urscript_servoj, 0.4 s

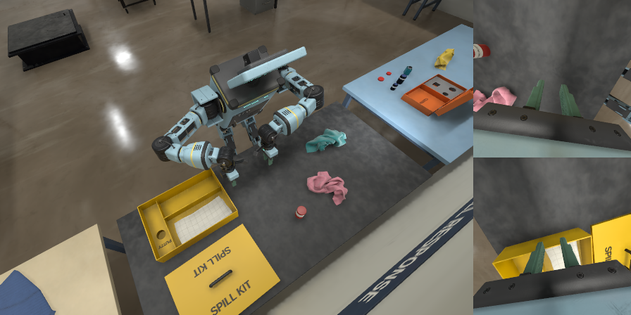R joints 125 70 -90 120 91 -91 -39, 451 -336 978, 13 0 -99, 99 -1 13, 31. L joints 132 -4 -98 87 98 -82 -1, 448 -106 976, 13 0 -99, -99 1 -13, 31. Torso joints 402. Base. Camera 902 -517 1973, -48 23 -85, 52 85 -6
servoj([2.1821, 1.2165, -1.5685, 2.0926, 1.5815, -1.5797, -0.6858]) # right
rq_move(182) # right
servoj([2.3083, -0.0743, -1.7106, 1.5123, 1.7113, -1.4352, -0.0096]) # left
rq_move(182) # left
set_torso([0.402])
set_base([0.000, 0.000, 0.0000])

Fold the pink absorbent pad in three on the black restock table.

servoj([2.1818, 1.2185, -1.5684, 2.0928, 1.5816, -1.5790, -0.6875]) # right
servoj([2.3086, -0.0764, -1.7106, 1.5106, 1.7116, -1.4359, -0.0094]) # left
set_base([0.000, 0.027, -0.0001])
